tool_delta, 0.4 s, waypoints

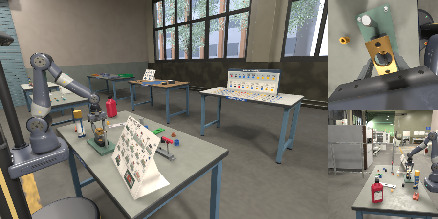R -462 461 1107, 0 100 0, -75 0 -66, 58. Base. Camera 580, -1 29 96, 100 4 0

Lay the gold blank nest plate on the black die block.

R500498518500500500491 B500500500
